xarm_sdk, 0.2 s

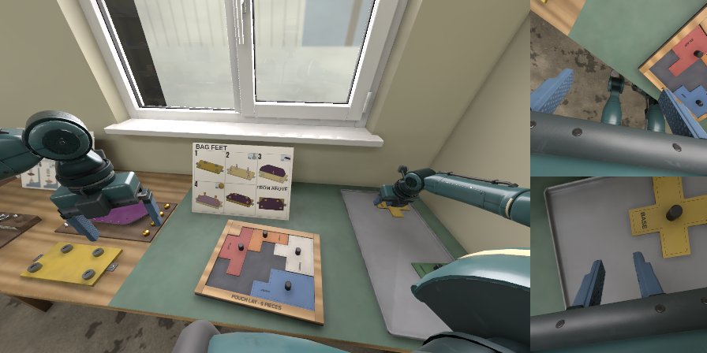R 455 -639 79, 41 -17 -90, -38 -92 0, 38. L 437 181 274, 0 0 -100, 0 -100 0, 110. Base. Head -18 36. Camera 112 -27 585, 77 -25 -59, -31 -95 0
right.set_servo_cartesian([455.0, -638.5, 79.3, 179.8, -26.4, -22.3])
right.set_gripper_position(291)
left.set_servo_cartesian([437.1, 180.8, 274.0, 179.9, 0.0, 0.1])
left.set_gripper_position(850)
base.move(0.0, 0.0, 0.0)
head.move(-18.1, 36.0)

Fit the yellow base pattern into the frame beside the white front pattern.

right.set_servo_cartesian([465.5, -697.9, 73.9, 179.2, -30.4, -28.6])
left.set_servo_cartesian([437.2, 180.8, 273.7, 180.0, 0.0, 0.1])
base.move(-0.1, -0.1, 0.0)
